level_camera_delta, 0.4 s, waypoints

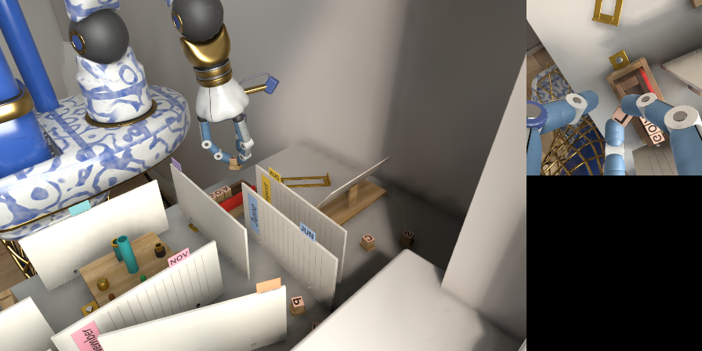R -69 371 589, 13 99 5, -30 8 -95, 21, tips 0 -25 147, 13 8 147, -14 8 147. Base. Camera 470, -3 59 81, 100 5 0

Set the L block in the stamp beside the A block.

R495500491524558496485t500500500i492499497m508500497 B500500500
